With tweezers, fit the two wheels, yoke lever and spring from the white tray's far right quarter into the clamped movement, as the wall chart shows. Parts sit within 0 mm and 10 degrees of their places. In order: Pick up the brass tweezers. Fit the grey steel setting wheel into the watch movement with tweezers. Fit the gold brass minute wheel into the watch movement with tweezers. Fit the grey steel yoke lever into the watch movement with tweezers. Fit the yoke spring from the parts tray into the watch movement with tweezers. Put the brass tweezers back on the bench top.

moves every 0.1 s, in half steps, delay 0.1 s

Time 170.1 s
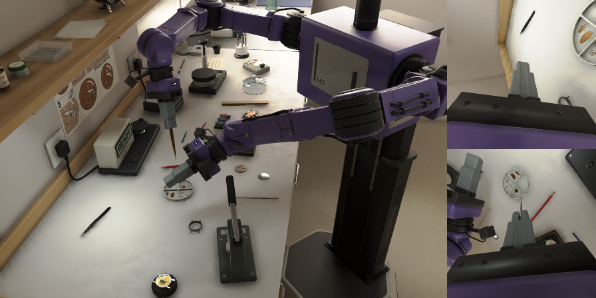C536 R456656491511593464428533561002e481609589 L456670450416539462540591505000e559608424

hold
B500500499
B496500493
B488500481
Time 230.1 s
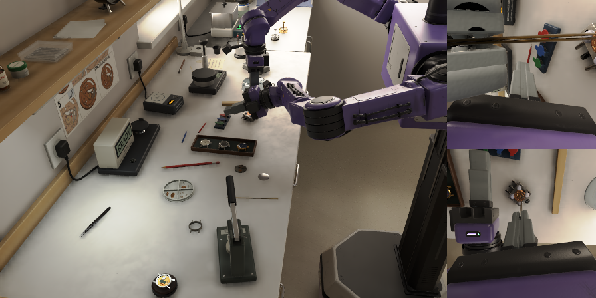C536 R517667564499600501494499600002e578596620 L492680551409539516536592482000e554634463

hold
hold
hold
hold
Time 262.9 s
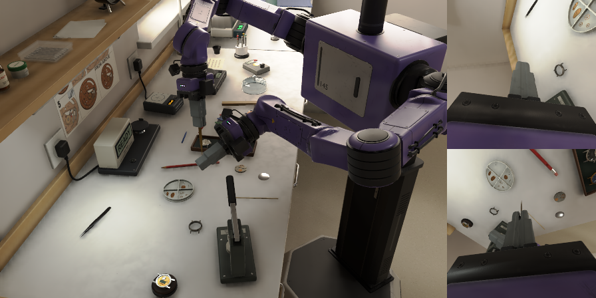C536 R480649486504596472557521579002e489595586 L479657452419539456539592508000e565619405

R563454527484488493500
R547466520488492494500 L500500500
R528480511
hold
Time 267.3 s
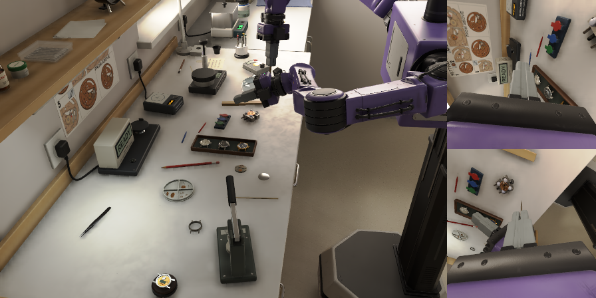C536 R528651572495598483588512545002e590592638 L498668547409539515536591482000e553627457

R432548497526486495500 L462548510
R442546492522488495500 L477542517
R455542486516492497500 L491538522
R471538477512496498500 L499532524
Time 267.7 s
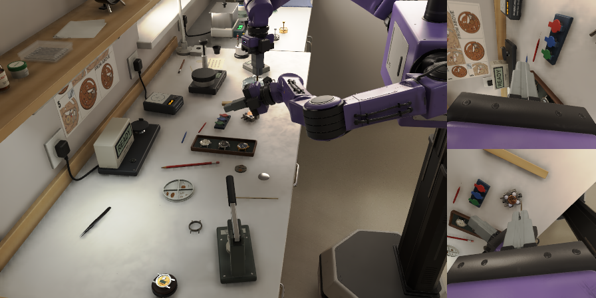C536 R518657572499600495585503552002e583592628 L492675548409539515536591482000e553631459

R483536473506498500500 L503524520
R491532470
R495524476
hold
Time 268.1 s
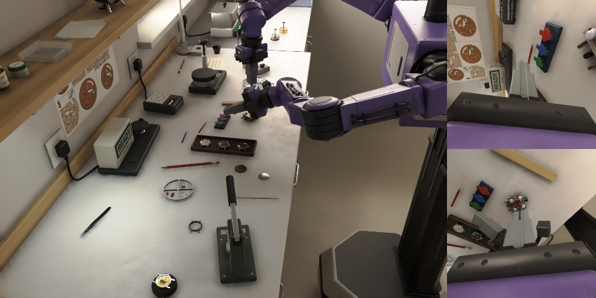C536 R515663568500600500584500554002e578594621 L492679551409539515536591482000e553634463

hold
hold
hold
hold
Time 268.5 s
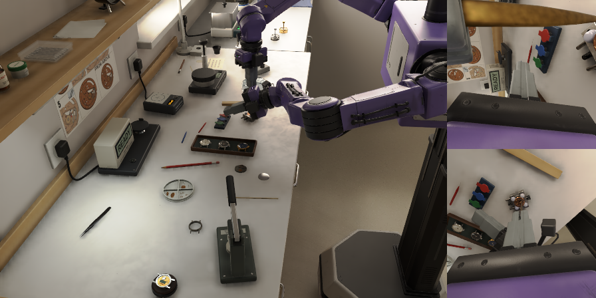C536 R514665566500600500584500554002e577595620 L492680551409539515536591482000e553634463

hold
R502490508496502502500 L499484484
R505478520490504502500 L499470472
R510468544480510507500 L501458472502494500500
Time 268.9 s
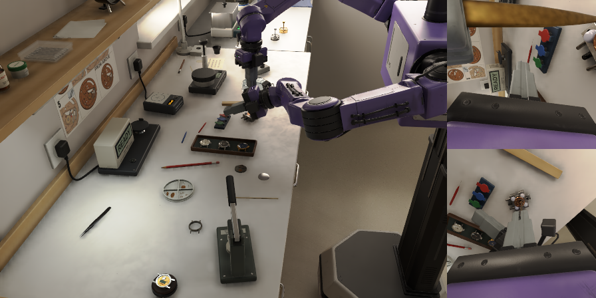C536 R514664567500600499585501553002e578595622 L492679550409539515536591482000e553633461

R515466565470516509500 L505456486504490500500
R519466581462520510500 L515460513506480500500
R522468589458522512500 L521462535508474502500e491484566
R522472589458522512500 L528466551508468502500e492486592
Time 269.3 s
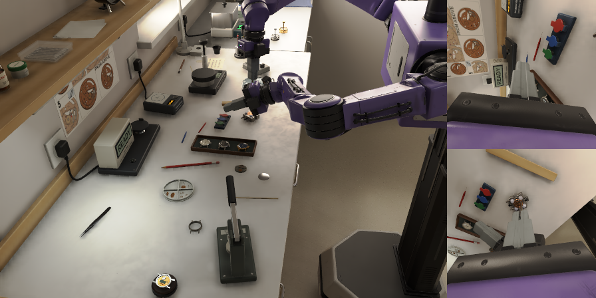C536 R516660574495599487588510547002e584595633 L492673547409539512537592485000e553630460

R521474583460520512500 L528470553510468502500e496488596
R516482559472516507500 L524478539508476500500
L515488523
L506496508502494500500
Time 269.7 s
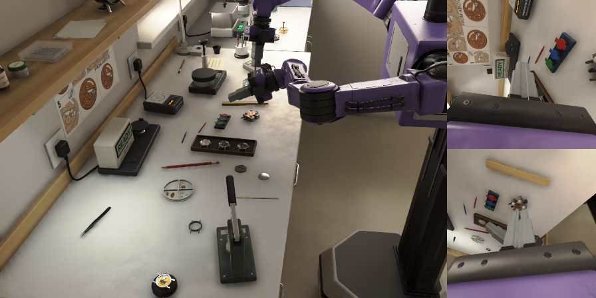C536 R520656588486593467591525533002e599601651 L497668556408538499538592496000e552628475

R500498500498500500500
hold
hold
R502500502 L502498502
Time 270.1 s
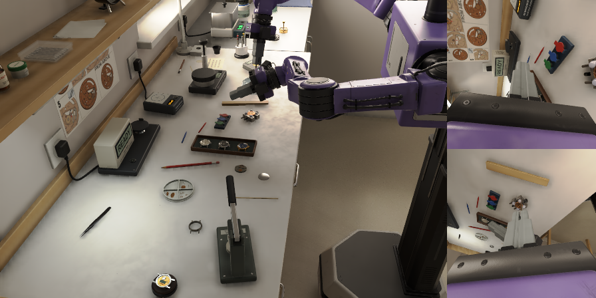C536 R520655588486593466591526532002e599602651 L497668556408538498538592497000e552627476

B500500501
B504500507
B510500518
B518500532
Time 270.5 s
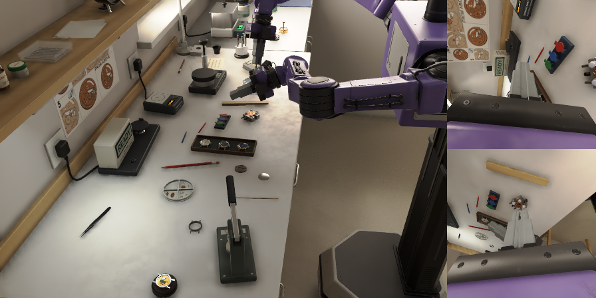C536 R519655588486593465591526532002e598602651 L497668556408538497538592497000e551627476

L492504496 B524501545
R492504496 B531502558
L496502494500498500500 B536502567
R498500494 B540503572
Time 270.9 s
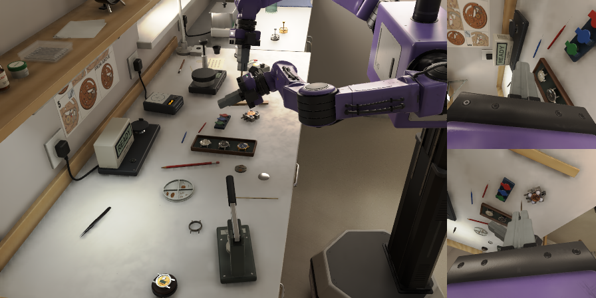C536 R504655573490593464587526543002e575602645 L485668538409538486538592501000e549627465

L500500496 B542503577
B544503580
R500498496 B544503579
B543503578
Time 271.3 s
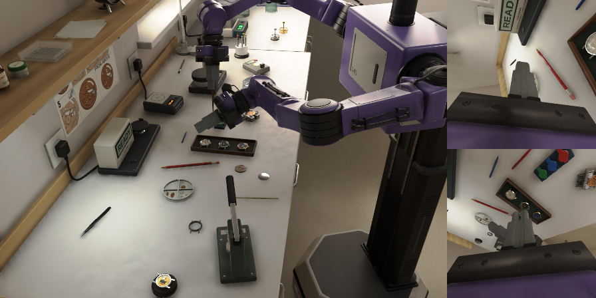C536 R478656537500593463574526563002e525602620 L469668498415538464537592511000e549627440

L502500498 B540503573
B536503565
R504498502 B531502555
B525502543
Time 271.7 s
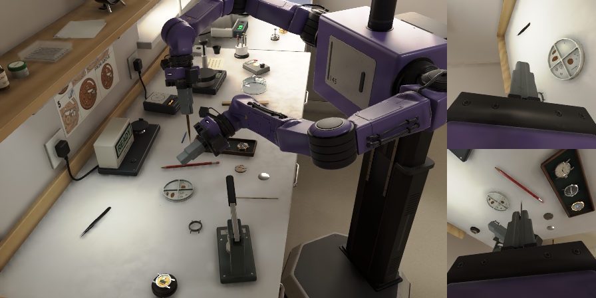C536 R464656501507593464559525576002e495602595 L463668462424538447534592518000e553627423

L502498506 B518501531
R502498506 B510501519
hold
R502498508 L502496506
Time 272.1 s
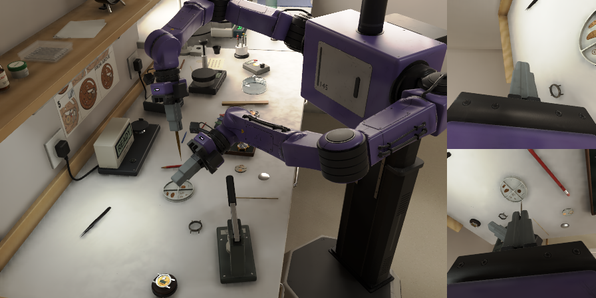C536 R460656487510593464553525581002e486602585 L462668447429538441532592521000e555627418

hold
hold
hold
R500500498
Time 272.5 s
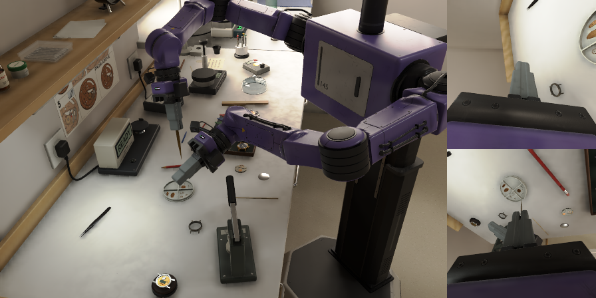C536 R461655488510593464553526581002e486602586 L463668449429538441532592521000e554627418

L500500500500502500500
L502498502
hold
hold
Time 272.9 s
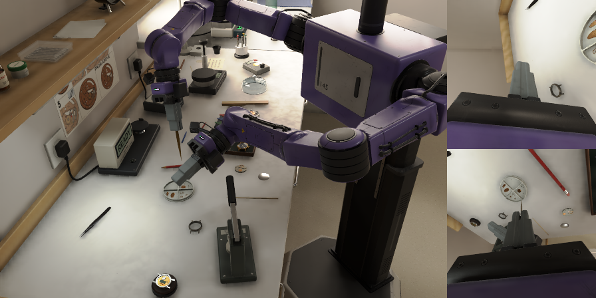C536 R461655488510593464553526581002e486602586 L463668449428538442532592520000e555627418

hold
R488504490512506502500 L477504487
R473510481526514505500 L457508476
R463516471536520507500 L445514470
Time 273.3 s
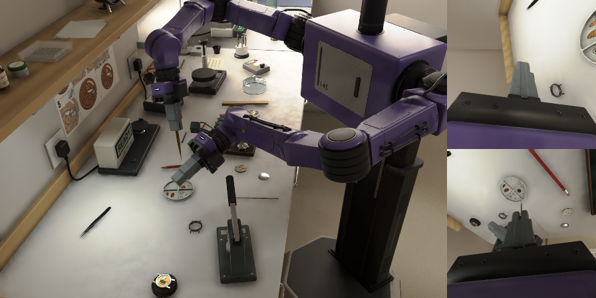C536 R460656488509594466554524581002e486601583 L461668448428538441532592520000e555628419

R456520464542522508500 L445520472
R456522464542522508500 L455526482
R458522464540520508500 L466532497
R469524467532518507500 L478538511
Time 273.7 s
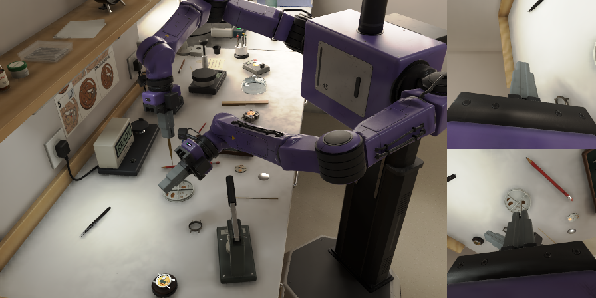C536 R454659483504599486562509578002e485596565 L453671444428538441532592521000e553631422

R481526467524514507500 L487544519
R495530466 L491548522
R507534468508504504500 L493546522
R515536469 L497532520
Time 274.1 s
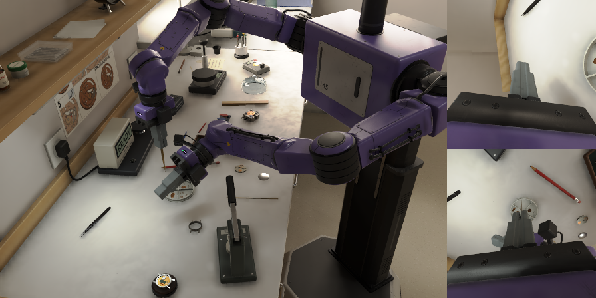C536 R451662478501600498567501574002e485596555 L451677446428538441532592520000e552634425

R517534471 L498518512
R513526477
hold
hold
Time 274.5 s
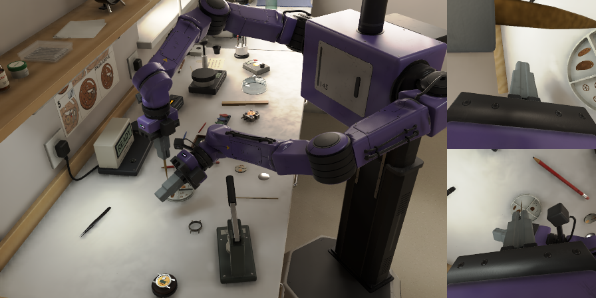C536 R453668474500600500568500574002e485599550 L450681448428538442532592520000e551636428

hold
hold
hold
hold
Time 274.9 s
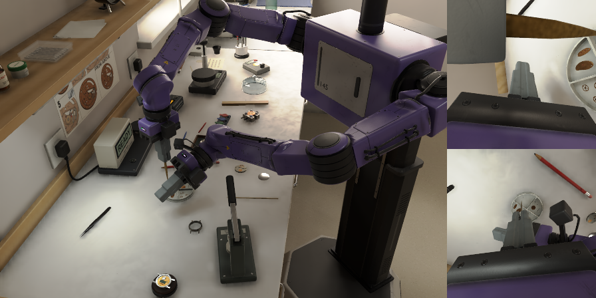C536 R453668473500600500568500574002e485599549 L450681448428538442532592520000e551636428

R504502504498492500509
R506506510496484502500
R507510514494476504500
R507512516492474506509
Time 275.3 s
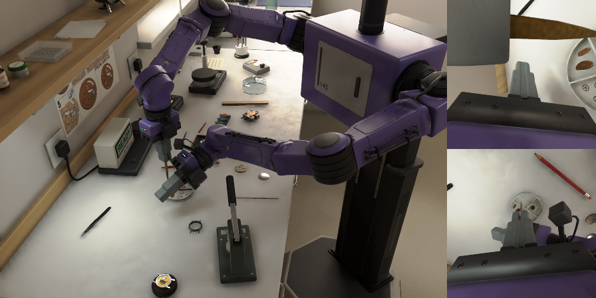C536 R454669474499600499564501577002e485599552 L450681448428538442532592520000e551636428

hold
hold
hold
R500500500500498500500
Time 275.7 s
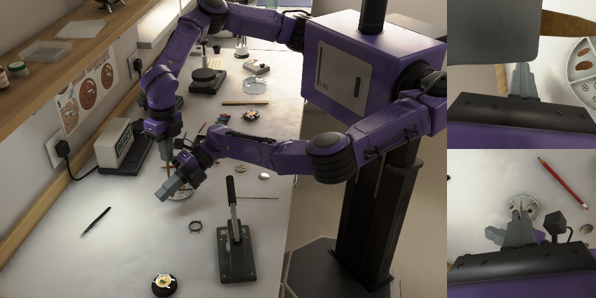C536 R454670475497600496557505582002e484599555 L450681448428538442532592520000e551636428

hold
hold
hold
hold
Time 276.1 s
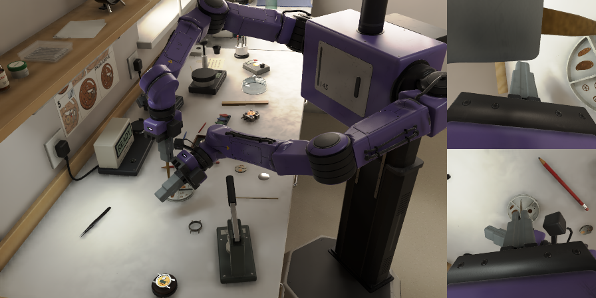C536 R454670475497600496556505583002e484599555 L450681448428538442532592520000e551636428

hold
R502500500
R502502500500500502500
hold
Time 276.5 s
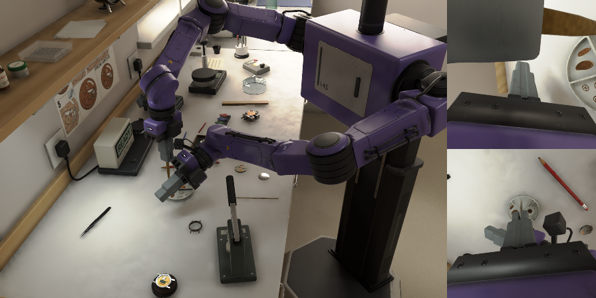C536 R454670475497600496556505583002e484599555 L450681448428538442532592520000e551636428

hold
hold
hold
hold
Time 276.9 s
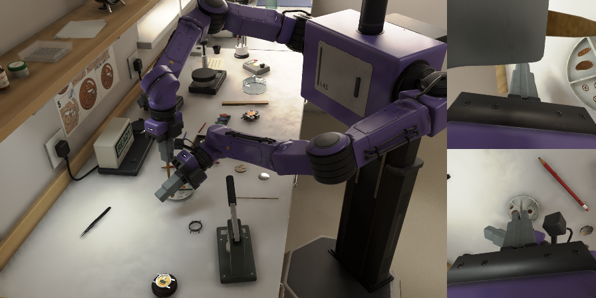C536 R454671475496600496556505583002e484599555 L450681448428538442532592520000e551636428

hold
hold
hold
R500498498502498498500
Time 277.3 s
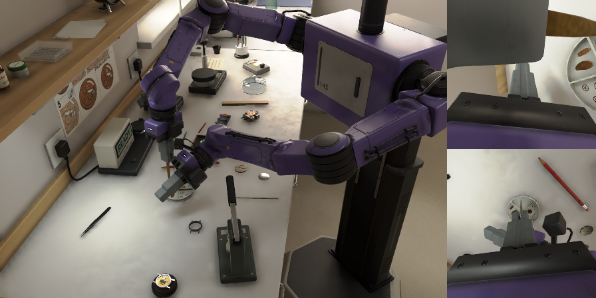C536 R454671475496600496556506583002e484599555 L450681448428538442532592520000e551636428

hold
hold
hold
hold
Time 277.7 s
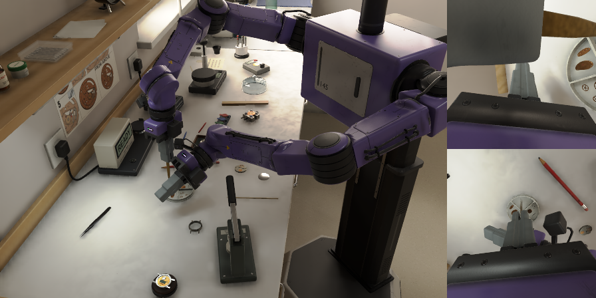C536 R454670475497600497555504583002e484599554 L450681448428538442532592520000e551636428

hold
hold
hold
R498500498
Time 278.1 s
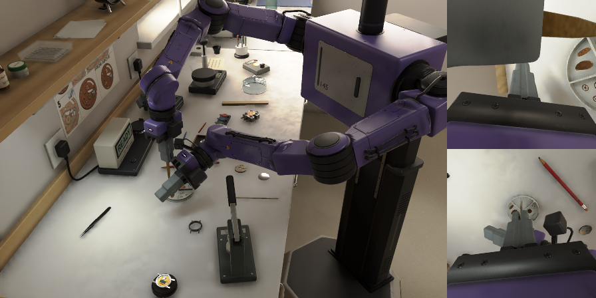C536 R454670475497600497555504583002e484599554 L450681448428538442532592520000e551636428

R498500498502500500500
hold
hold
hold
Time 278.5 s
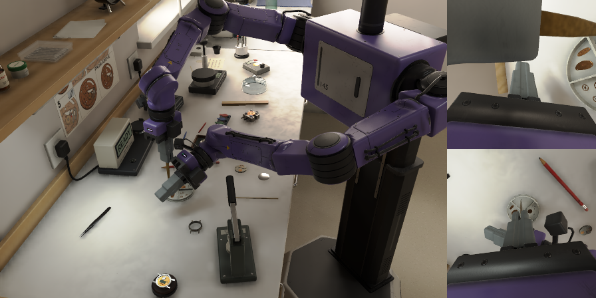C536 R454671475497600497555504583002e485599554 L450681448428538442532592520000e551636428

hold
hold
hold
hold
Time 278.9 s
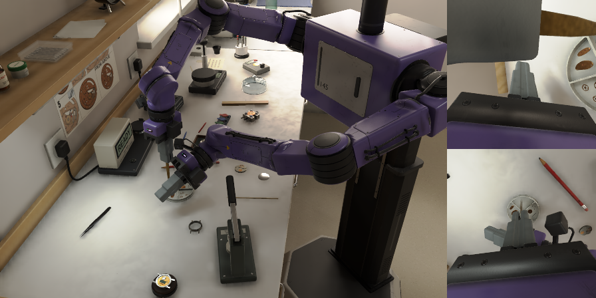C536 R454671475497600498555504583002e485599553 L450681448428538442532592520000e551636428

hold
R500502500
hold
hold
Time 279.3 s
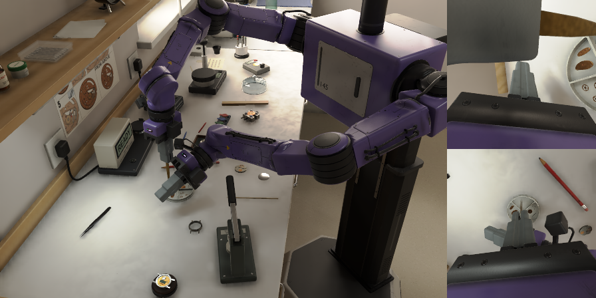C536 R454671475497600498555504583002e485599553 L450681448428538442532592520000e551636428

hold
hold
hold
hold
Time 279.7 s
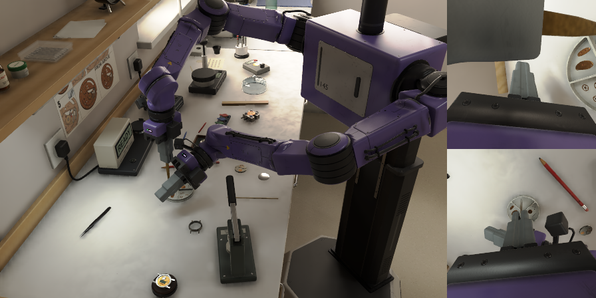C536 R454671475497600498555504583002e485600553 L450681448428538442532592520000e551636428

hold
R502498500
R502498498502502502500
hold
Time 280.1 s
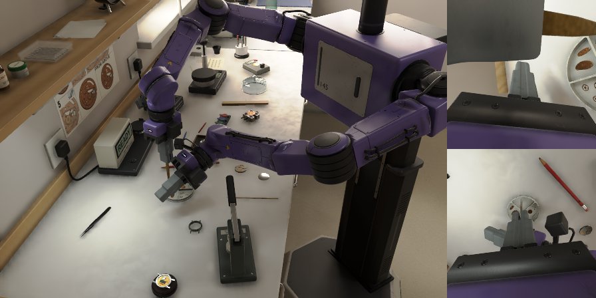C536 R454671475497600498555504583002e485600553 L450681448428538442532592520000e551636428

hold
hold
hold
hold
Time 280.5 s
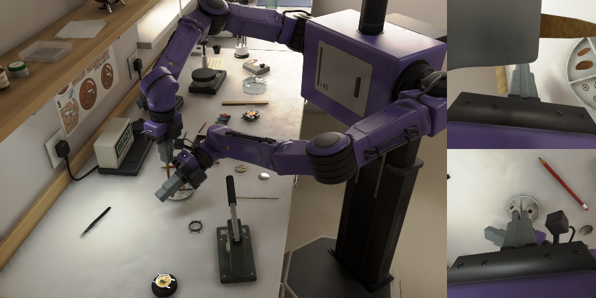C536 R454671475497600498556503583002e485599553 L450681448428538442532592520000e551636428

hold
hold
hold
R500498502498500498500
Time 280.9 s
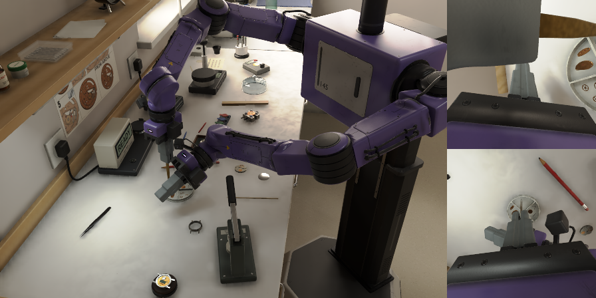C536 R454671475496600498556503583002e485599553 L450681448428538442532592520000e551636428

hold
hold
hold
hold
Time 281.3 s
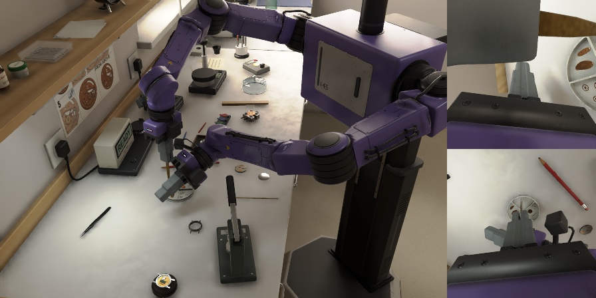C536 R454670475497600498556504583002e485599553 L450681448428538442532592520000e551636428

hold
hold
hold
hold
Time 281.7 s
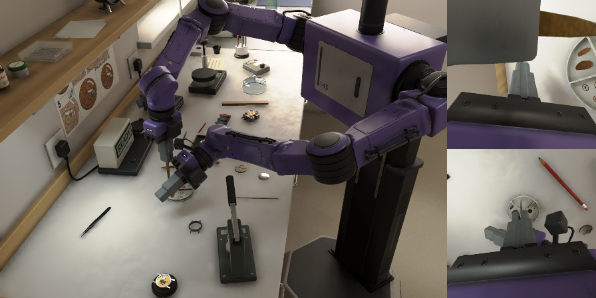C536 R454670475497600498556504583002e485599553 L450681448428538442532592520000e551636428

R498500500500500498500
hold
hold
hold
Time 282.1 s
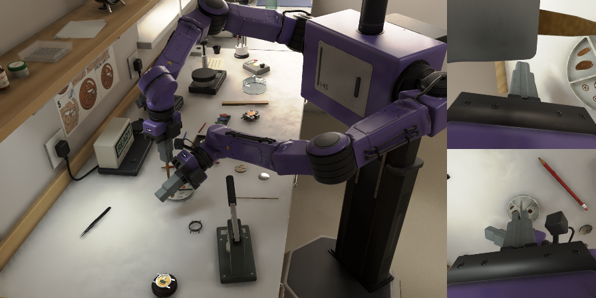C536 R454670475498600498556503583002e485600553 L450681448428538442532592520000e551636428

hold
hold
hold
hold
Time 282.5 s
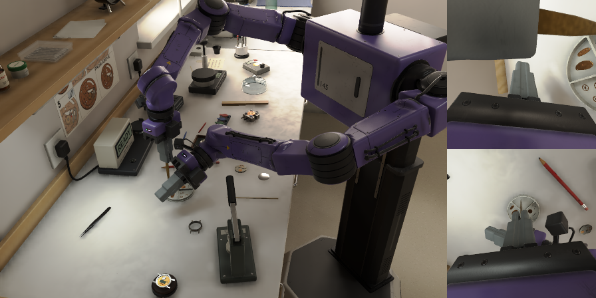C536 R454670475498600497556503583002e485600553 L450681448428538442532592520000e551636428

R502500500
R502500500500498502500
hold
hold
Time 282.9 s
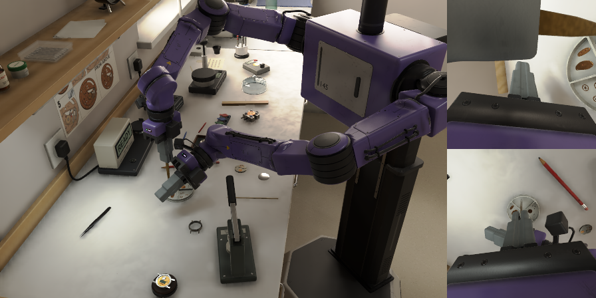C536 R454671475498600498556503583002e485600553 L450681448428538442532592520000e551636428

hold
hold
hold
hold
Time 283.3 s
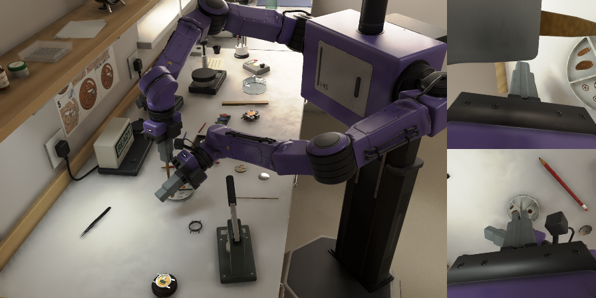C536 R454671475497600498555503583002e485599553 L450681448428538442532592520000e551636428

hold
hold
R500502500
hold
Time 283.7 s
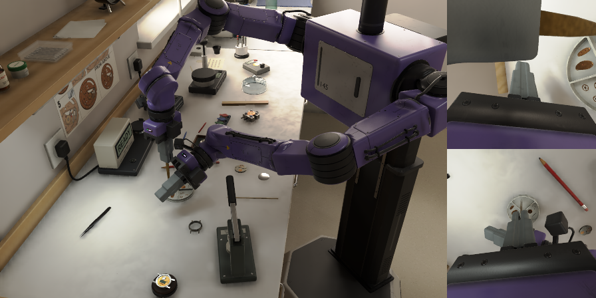C536 R454671475497600498555503583002e485599553 L450681448428538442532592520000e551636428

hold
hold
hold
hold
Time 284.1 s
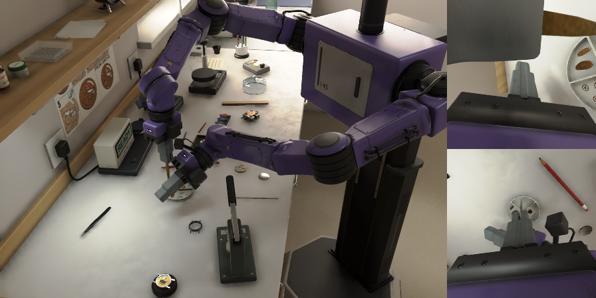C536 R454671475497600498555503583002e485600553 L450681448428538442532592520000e551636428

hold
hold
R500500500500500500507
hold
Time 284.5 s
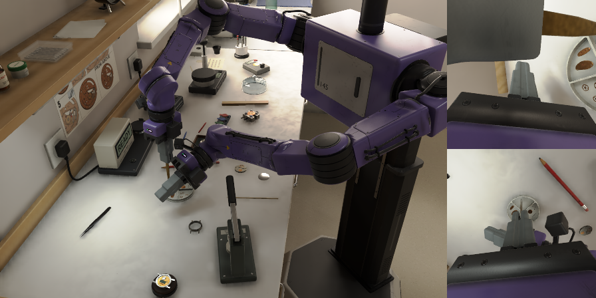C536 R454671475497600498555503583002e485600553 L450681448428538442532592520000e551636428

hold
hold
hold
hold
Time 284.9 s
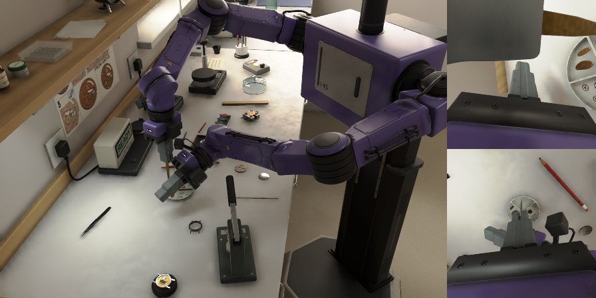C536 R454671475497600498555503583002e485600553 L450681448428538442532592520000e551636428

hold
R500500500500500500506
hold
hold
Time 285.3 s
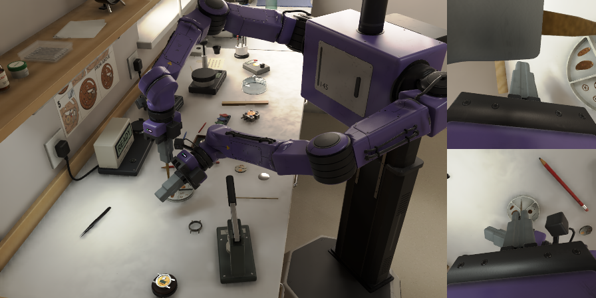C536 R454671475497600498555503583002e485600553 L450681448428538442532592520000e551636428

hold
hold
hold
hold
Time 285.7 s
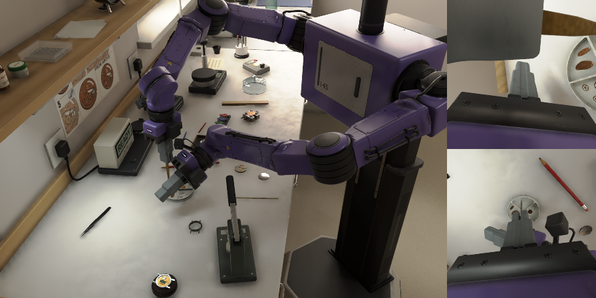C536 R454671475497600498555503583002e485600553 L450681448428538442532592520000e551636428

hold
hold
hold
hold
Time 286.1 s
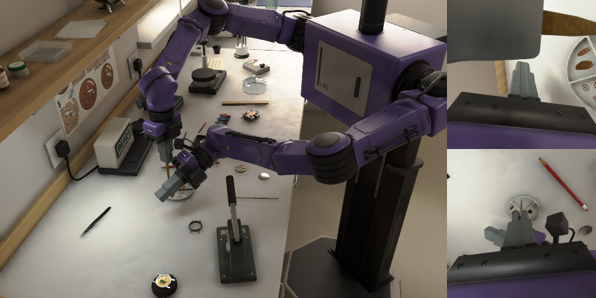C536 R454671475497600498555503583002e485600553 L450681448428538442532592520000e551636428

hold
hold
hold
hold
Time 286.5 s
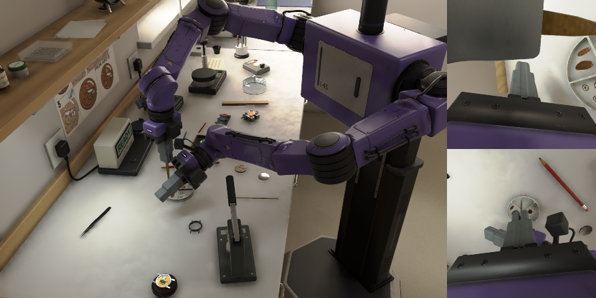C536 R454671475497600498555503583002e485600553 L450681448428538442532592520000e551636428

hold
hold
hold
hold
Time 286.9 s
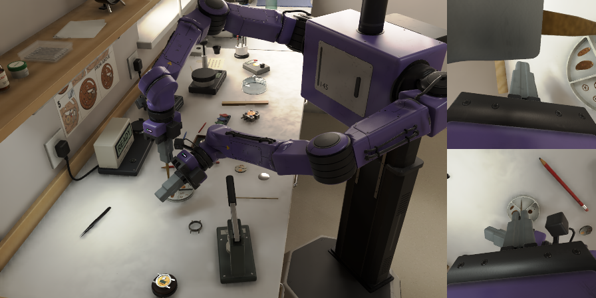C536 R454671475497600498555503583002e485600553 L450681448428538442532592520000e551636428

hold
R500500500500500500504
hold
hold
